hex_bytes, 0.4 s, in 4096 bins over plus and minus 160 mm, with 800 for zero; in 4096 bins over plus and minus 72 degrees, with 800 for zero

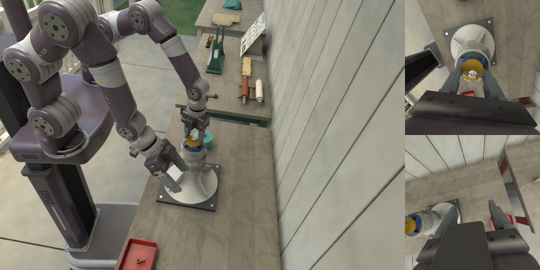R -21 630 496, 59 79 -13, -21 0 -98, 73. L 20 694 747, 0 100 0, 84 0 -54, 51. Base. Camera 988, 5 67 74, 100 -8 0

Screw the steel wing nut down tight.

8008008008008008003928058088057F4803255767800800800
